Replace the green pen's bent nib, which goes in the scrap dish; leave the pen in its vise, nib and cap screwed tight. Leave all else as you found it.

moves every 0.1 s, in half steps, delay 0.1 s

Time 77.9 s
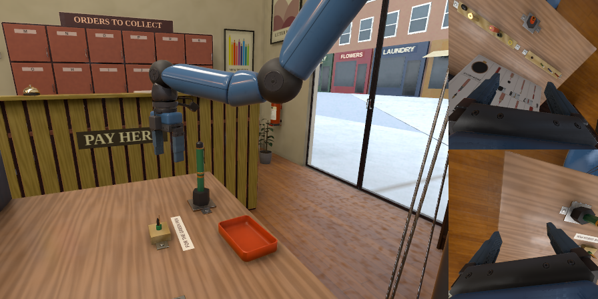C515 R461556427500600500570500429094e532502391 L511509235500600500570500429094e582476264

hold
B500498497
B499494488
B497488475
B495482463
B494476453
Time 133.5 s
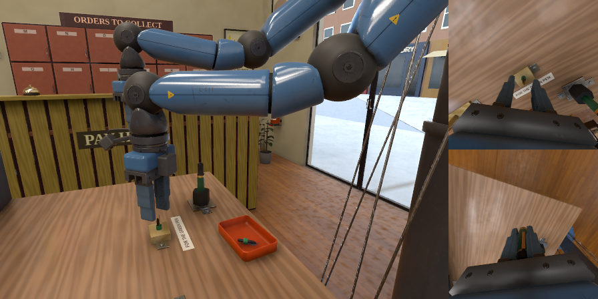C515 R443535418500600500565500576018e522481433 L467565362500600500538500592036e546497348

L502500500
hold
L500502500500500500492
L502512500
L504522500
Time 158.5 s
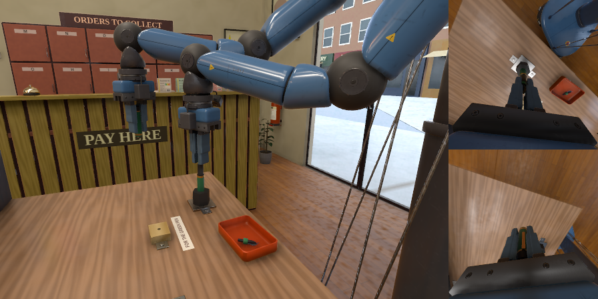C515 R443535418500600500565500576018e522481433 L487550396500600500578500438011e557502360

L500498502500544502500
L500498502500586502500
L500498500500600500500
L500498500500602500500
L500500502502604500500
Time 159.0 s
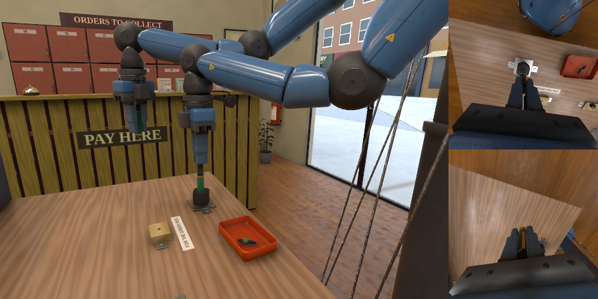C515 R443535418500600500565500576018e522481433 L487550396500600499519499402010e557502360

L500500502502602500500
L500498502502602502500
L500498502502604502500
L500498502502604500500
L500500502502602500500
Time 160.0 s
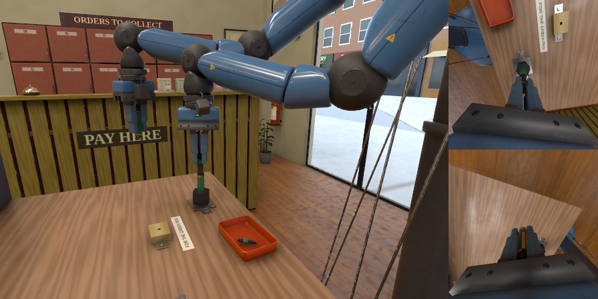C515 R443535418500600500565500576018e522481433 L487550396499600499402499519010e558502360

L502500502500604498500
L502500502500602498500
L502498502500602500500
L502498500500604500500
L500500500500604498500
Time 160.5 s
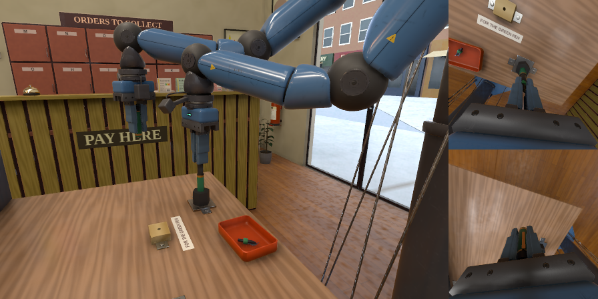C515 R443535418500600500565500576018e522481433 L487550396499600500461499592010e558502360

L500500500500604498500
L498498502500596500500
L498498502500560502500
hold
hold
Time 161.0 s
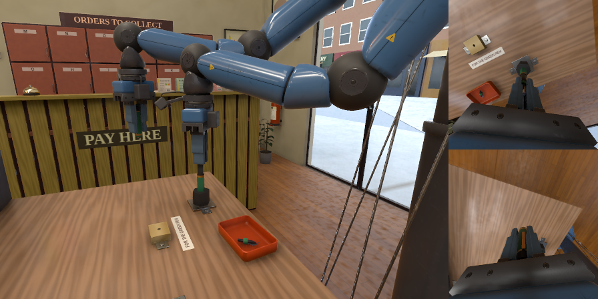C515 R443535418500600500565500576018e522481433 L487550396500600500525500597010e558502360

hold
L500498502500500500523
hold
hold
hold
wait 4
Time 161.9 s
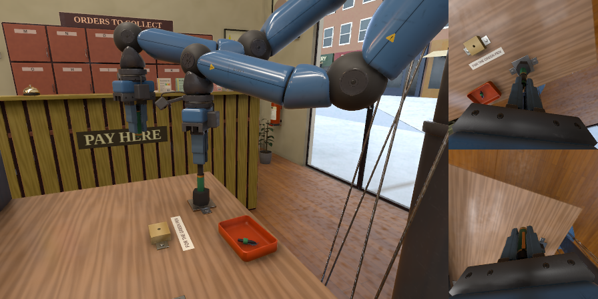C515 R443535418500600500565500576018e522481433 L487550396500600500525500597021e557502360

L500500500
L500500500
L500492500
L500478500502500502500
L502460498502500504500
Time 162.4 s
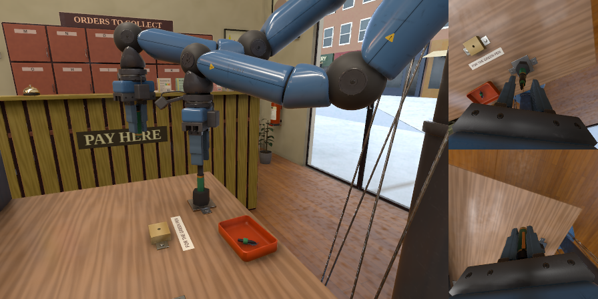C515 R443535418500600500565500576018e522481433 L487548396500600500525500597033e557502360

L505446491502500504500
R510498497 L515452470502496504500
R525498487500498500500 L527474438500490504500
R547498474500494500500 L536490417500486504500
R572498463500490500500 L542496410503484506500
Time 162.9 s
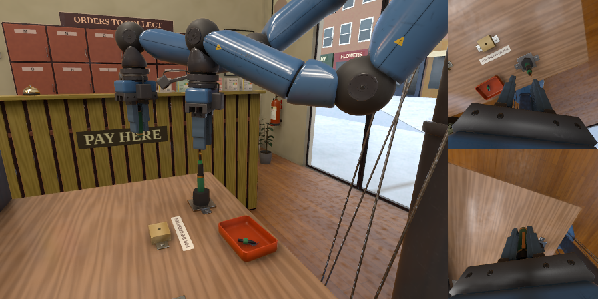C515 R447535416500600500564501577018e527486432 L491538387495600502520499598033e564507354

R589498455500488500500 L542500412503482508500
R597498452500486498500 L540500413503480508500
R597500454500484500500 L538500415501480506500
R595502454497482506500 L538500415501480506500
R586502460495484511500 L535500421500480504500
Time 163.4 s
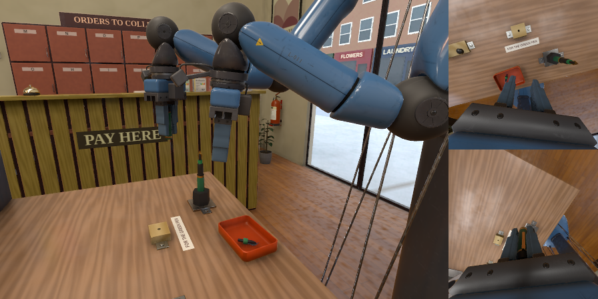C515 R471534404498600499554502584018e547502429 L502538363488599503502497600033e581513343

R570502465497488508500 L530500432500482502500
R549506474498490504500 L524502449498486502500
R534512484500492500500 L516502464498490500500
R519520490501496494500 L508500479
R505528495505498487500 L501500492500498500500
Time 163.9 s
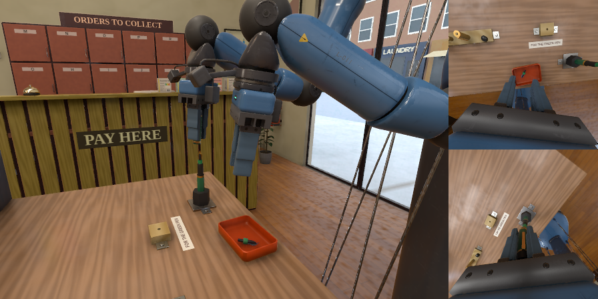C515 R487536397493600497545506589018e558507430 L508538348486599502489496599033e588515339

R498530500505500489500
R498530500503500494500
R500522500
R502508500
hold
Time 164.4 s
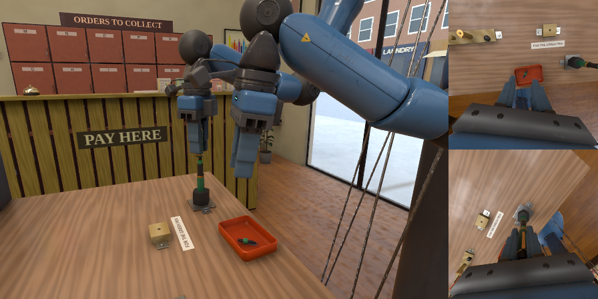C515 R486543396500600500544500590018e556507429 L508538347485599502488496599033e588515339

hold
hold
hold
hold
L500500500
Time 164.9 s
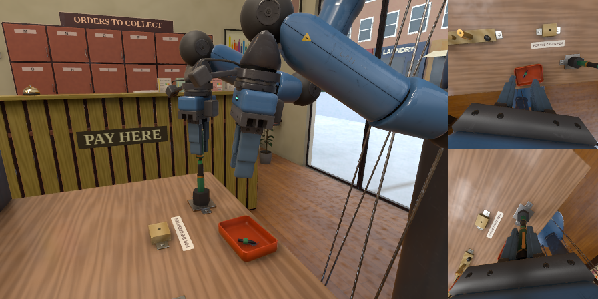C515 R487543396500600500544500590018e556507429 L508538347485599502488496599033e588515339

L500500500
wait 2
R500508500500486500500
R500516498500470500500
R500518498500464500500
R500516498500464500500
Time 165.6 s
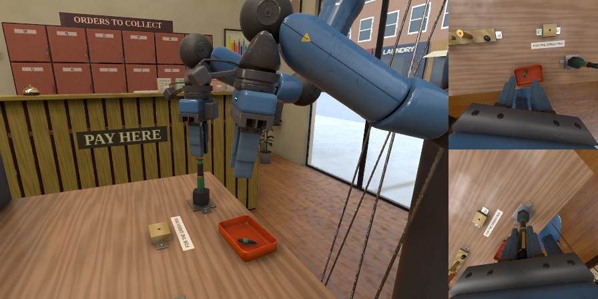C515 R487546396500600500531500595018e557507429 L508538347485599502488496599033e588515339

R502516500500464500500
R502516500500464500500
R500514500500466500500
R500514500500466500500
R500514500500464500500
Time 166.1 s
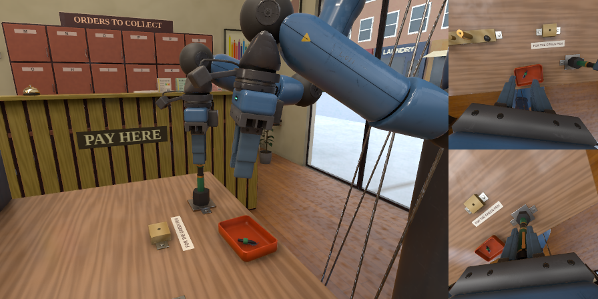C515 R487550396500600500498500600018e558507429 L508538347485599502488496599033e588515339

R500514500500466500500
R500512500500480500500
R500512500
R500508500
hold
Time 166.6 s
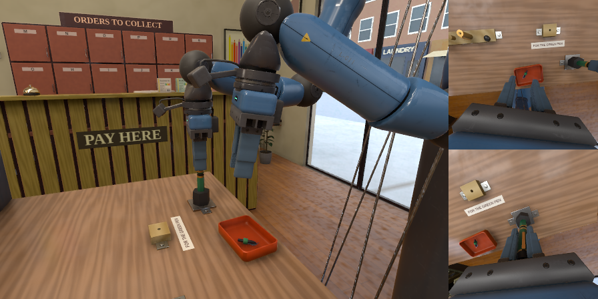C515 R487554396500600500478500598018e558507429 L508538347485599502488496599033e588515339

hold
hold
R500504500500546500500 L498500500
R500504500500594500500
R500504500500610500500
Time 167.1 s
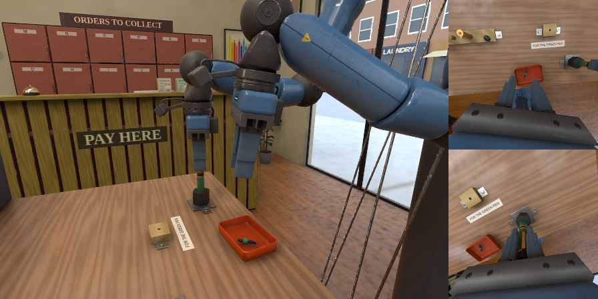C515 R487554396500600500512500599018e558507429 L508538348485599502488496599033e588515339

R500504500500612500500
R500504500500612500500
R500504500500612500500
R500504500500612500500
R500504500500612500500
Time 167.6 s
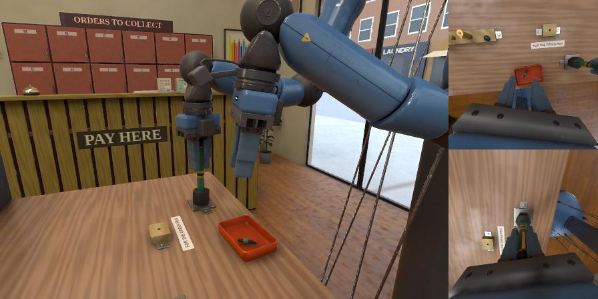C515 R487554396500600500592500540018e558507430 L508538348485599502488496599033e588515339

R500504500500612500500
R500504500500612500500
R500504500500612500500
R500504500500612500500
R500504500500612500500
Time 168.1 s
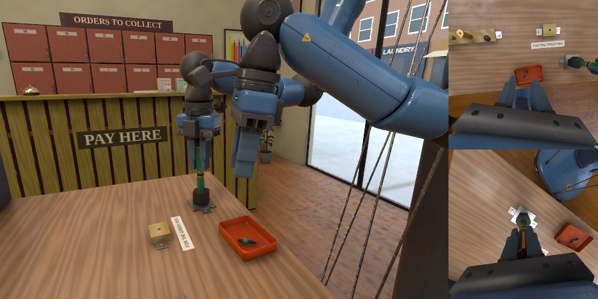C515 R487554396500600500581500441018e558507430 L508538347485599502488496599033e588515339

R500504500500612500500
R500504500500612500500
R500504500500612500500
R500504500500612500500
R498504500500612500500
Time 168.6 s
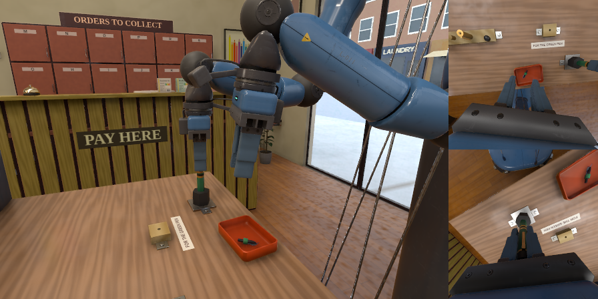C515 R487554396500600500490500401018e558508430 L508538347485599502488496599033e588515339

R498504500500612500500
R498504500500612500500
R498504500500612500500
R498504500500612500500
R500504500500612500500
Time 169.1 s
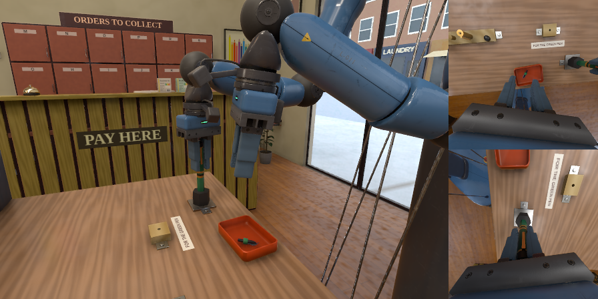C515 R487554396500600500409500459018e558507430 L508538347485599502488496599033e588515339

R500504500500612500500
R500504500500612500500
R500504500500612500500
R500504500500612500500
R500504500500604500519
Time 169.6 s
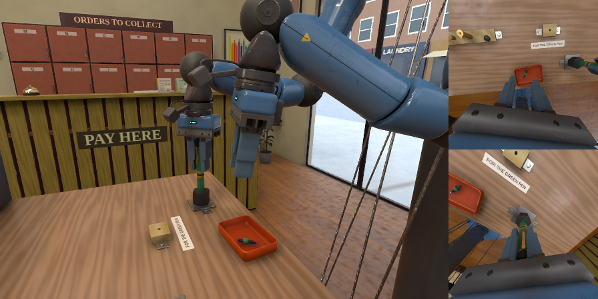C515 R487554396500600500419500558018e558507430 L508538348485599502488496599033e588515339

R500502500500566500500
R500502500500526500500
hold
hold
hold
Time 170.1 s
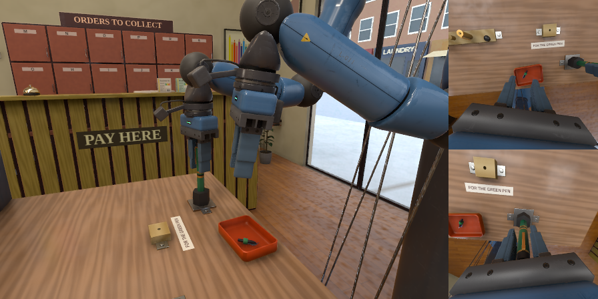C515 R487554396500600500439500579037e558508430 L508538347485599502488496599033e588515339

R500500500
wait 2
R500498500500454500500
R500498500500406500500
R500498500500392500500
R500498500500392500500
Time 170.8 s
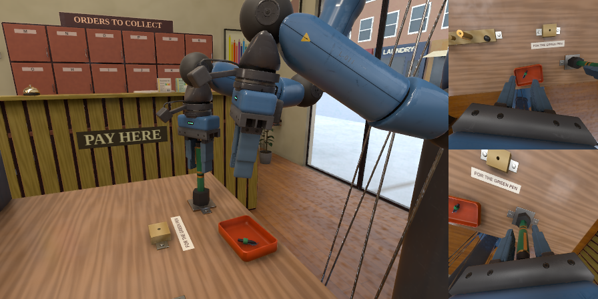C515 R487554396500600500411500545037e558507430 L508538347485599502488496599033e588515339

R500498500500390500500
R502500502500388500500
R502500502500390500500
R500500500500390500500
R500498500500390500500
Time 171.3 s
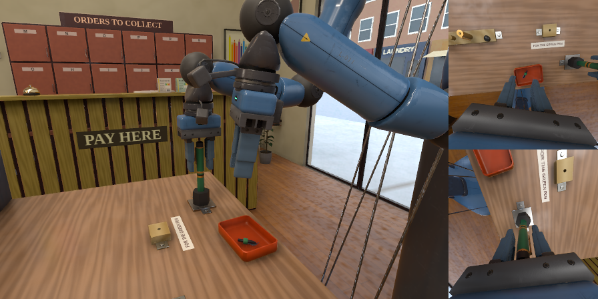C515 R487554396500600500416500446037e558508430 L508538347485599502488496599033e588515339

R500498500500390500500
R500500500500390500500
R500500500500390500500
R502498500500394500500
R502498502500402500463
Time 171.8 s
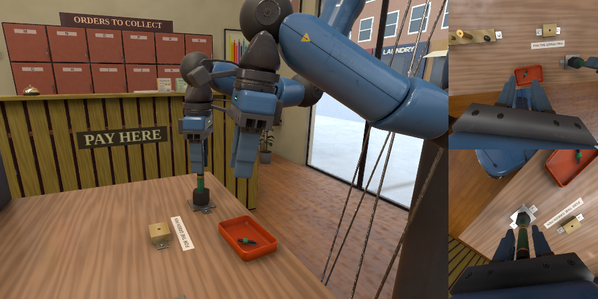C515 R487554396500600500505500400037e558508430 L508538347485599502488496599033e588515339

R500500502500436500500
R500500500500476500500
R500500500500494500500
hold
hold
